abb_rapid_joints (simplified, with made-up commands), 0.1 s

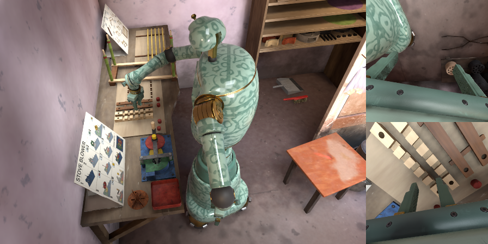R joints 67 29 -76 90 98 -107 -72, 496 -141 908, 5 0 -100, -28 -96 -1, 36. L joints -24 62 -67 97 -13 -36 103, -22 362 636, 6 -4 -100, 8 100 -4, 110. Torso joints 376. Base. Camera 29 989 2020, 12 -67 -73, -99 -12 -4
T_ROB_R: MoveAbsJ [67.5,29.3,-75.9,89.9,97.7,-107.1,-72.1], v10, fine, tool0;
T_ROB_R: g_MoveTo 35.8;
T_ROB_L: MoveAbsJ [-23.6,61.7,-67.4,97.2,-13.5,-35.9,103.3], v10, fine, tool0;
T_ROB_L: g_MoveTo 110.0;
Set_torso [376.1];
Set_base [0.0,0.0,0.0];

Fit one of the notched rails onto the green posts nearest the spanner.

T_ROB_R: MoveAbsJ [68.6,26.4,-75.8,85.3,100.5,-108.1,-72.8], v200, fine, tool0;
T_ROB_L: MoveAbsJ [-23.7,61.7,-67.3,97.3,-13.6,-35.9,103.4], v10, fine, tool0;
Set_base [-0.1,0.2,0.0];
